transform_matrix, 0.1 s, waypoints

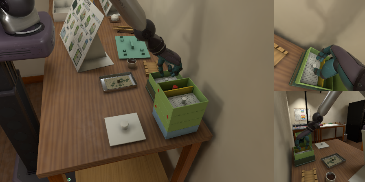R 594 -202 108, 3 -1 -100, 99 -13 3, 28, tips 15 25 124, 23 69 126, 6 68 125, -10 41 65, -22 40 58. Base. Camera 247 -830 625, 24 70 -67, 96 -27 6
matrix: 0.131 0.991 0.031 0.594 0.991 -0.131 -0.009 -0.202 -0.005 0.032 -0.999 0.108; gripper: 0.028; thumb: 0.015 0.025 0.124; index: 0.023 0.069 0.126; middle: 0.006 0.068 0.125; ring: -0.010 0.041 0.065; little: -0.022 0.040 0.058
base: 0.000 0.000 0.000

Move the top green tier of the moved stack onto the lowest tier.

matrix: 0.170 0.985 0.032 0.593 0.985 -0.170 -0.002 -0.204 0.004 0.032 -0.999 0.114; gripper: 0.017; thumb: 0.016 0.031 0.123; index: 0.023 0.065 0.125; middle: 0.006 0.065 0.125; ring: -0.010 0.041 0.066; little: -0.022 0.040 0.059
base: 0.001 0.000 0.000
